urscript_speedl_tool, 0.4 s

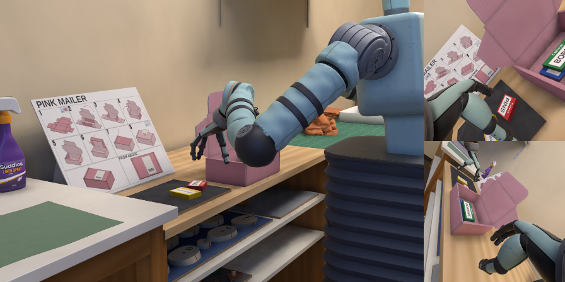R 251 312 1840, -18 98 -2, -98 -18 -12, 40, tips 13 13 105, 18 66 105, 4 66 105. L -3 338 1518, 0 100 0, 80 0 -60, 81, tips 13 11 103, 17 -87 105, 4 -91 105. Base. Camera 1196, 0 19 98, 100 0 0

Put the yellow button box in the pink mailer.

speedl(in_tool([0.001, 0.001, 0.000, 0.00, 0.00, 0.00]), a=5) # right
rq_move(127) # right
set_thumb([0.000, 0.000, 0.000]) # right
set_index([0.000, 0.000, 0.000]) # right
set_middle([0.000, 0.000, 0.000]) # right
speedl(in_tool([-0.191, -0.041, 0.092, 0.00, 0.01, 0.09]), a=5) # left
rq_move(0) # left
set_thumb([0.000, 0.000, 0.000]) # left
set_index([0.000, 0.000, 0.000]) # left
set_middle([0.000, 0.000, 0.000]) # left
set_base([0.000, 0.000, 0.000])
